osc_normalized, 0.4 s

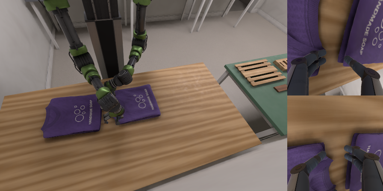R 557 -90 848, 0 -36 -93, -1 -93 36, 45, tips 0 -32 146, 12 31 146, -12 31 146. L 368 -105 846, -1 -39 -92, 0 -92 39, 45, tips 0 32 145, 12 -30 147, -12 -30 147. Base. Camera 899 -45 1663, -49 22 -84, 29 95 8

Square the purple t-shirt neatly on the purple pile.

[-0.001, 0.044, 0.104, 0.186, 0.004, 0.001, 0.24, 0.000, 0.000, 0.000, 0.000, 0.000, 0.000, 0.000, 0.000, 0.000, -0.052, 0.085, 0.108, 0.208, 0.003, 0.000, 0.24, 0.000, 0.000, 0.000, 0.000, 0.000, 0.000, 0.000, 0.000, 0.000, 0.000, 0.000, 0.000]
